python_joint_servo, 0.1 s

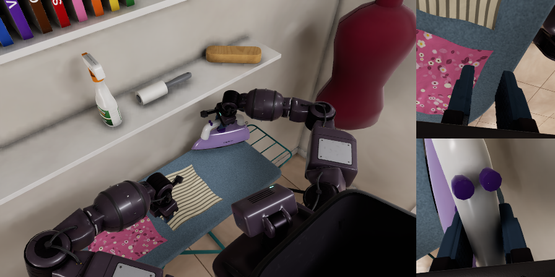R joints 85 75 -62 94 -101 75 -37, 741 -338 1023, 34 -1 -94, 92 -22 34, 30. L joints 113 64 -91 127 -83 75 4, 516 116 1015, 1 1 -100, -99 -16 -1, 26. Torso joints 178. Camera -24 328 1984, 55 -42 -72, -63 -78 -2
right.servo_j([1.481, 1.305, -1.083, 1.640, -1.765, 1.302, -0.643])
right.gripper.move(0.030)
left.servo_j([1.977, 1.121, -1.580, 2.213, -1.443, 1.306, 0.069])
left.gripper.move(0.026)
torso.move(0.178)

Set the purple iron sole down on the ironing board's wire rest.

right.servo_j([1.483, 1.355, -1.077, 1.689, -1.777, 1.354, -0.486])
right.gripper.move(0.000)
left.servo_j([1.970, 1.119, -1.584, 2.212, -1.447, 1.302, 0.068])
torso.move(0.179)
